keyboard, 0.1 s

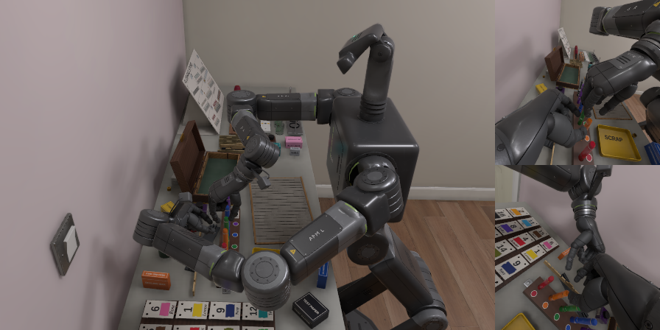R -51 779 897, 0 100 0, -98 0 -21, 10, tips 15 29 124, 16 65 126, 7 43 74, -10 40 66, -21 39 60. L -90 790 878, 72 67 20, 26 0 -96, 11, tips 15 -29 124, 16 -66 125, 7 -44 74, -10 -40 66, -21 -39 60. Base. Camera 980, 1 56 83, 100 -2 0

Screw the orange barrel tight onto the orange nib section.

R> f7 w2 e2 L> d3 f19 w8 e4
